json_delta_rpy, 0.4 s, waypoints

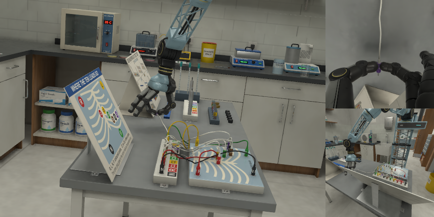R 668 -529 860, 12 3 -99, 95 29 12, 3, tips 0 -16 158, 30 105 171, 0 10 161, -30 105 171. Camera 909 1137 1298, -15 -96 -24, -99 13 9

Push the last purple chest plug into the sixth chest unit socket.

{"arm": {"position": {"x": 1.5, "y": -1.5, "z": 1.9}, "rotation": {"roll": -0.2, "pitch": -0.3, "yaw": 0.0}, "grip": 0.00, "thumb": {"thumb_x": 0.0, "thumb_y": 14.1, "thumb_z": -9.0}, "index": {"index_x": 0.0, "index_y": -3.2, "index_z": 2.3}, "middle": {"middle_x": 0.0, "middle_y": -21.0, "middle_z": -14.0}, "ring": {"ring_x": 0.0, "ring_y": -3.2, "ring_z": 2.3}}}
